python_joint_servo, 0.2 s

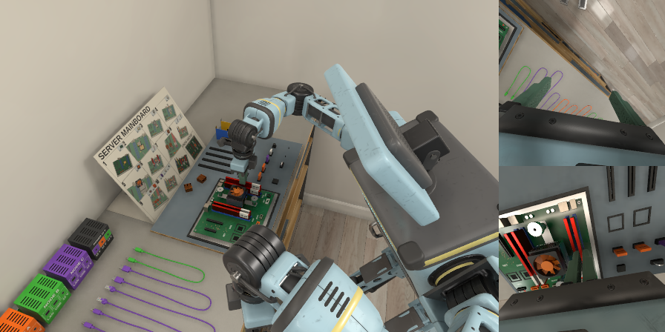R joints 114 71 -80 115 -90 95 74, 448 -364 79, 0 0 -100, -49 -87 0, 5. L joints 155 33 -103 83 119 -101 50, 526 199 299, 0 0 -100, 0 100 0, 110. Torso joints 378. Base. Camera 585 462 947, -14 -71 -69, -98 18 0
right.servo_j([1.983, 1.231, -1.396, 2.008, -1.568, 1.661, 1.292])
right.gripper.move(0.005)
left.servo_j([2.703, 0.580, -1.789, 1.456, 2.069, -1.764, 0.867])
left.gripper.move(0.110)
torso.move(0.378)
base.move(0.000, 0.000, 0.000)

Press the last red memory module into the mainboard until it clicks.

right.servo_j([1.982, 1.233, -1.396, 2.008, -1.567, 1.660, 1.289])
right.gripper.move(0.000)
